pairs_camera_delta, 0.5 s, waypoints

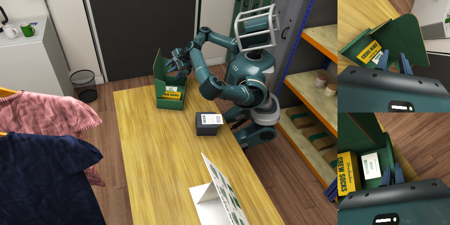R 50 -230 1692, -52 55 65, 15 -69 70, 9. L 2 -255 1437, -61 35 72, -35 -92 15, 30. Base. Camera 1884, -2 -71 -70

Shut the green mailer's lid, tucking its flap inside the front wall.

R: position x=+0 y=+0 z=+0 rotation rx=-0.1 ry=-0.3 rz=-0.2 grip=-2 | L: position x=-35 y=-89 z=-14 rotation rx=+18.3 ry=-19.7 rz=-19.0 | base forward=+0 left=+0 turn_left=+0.0
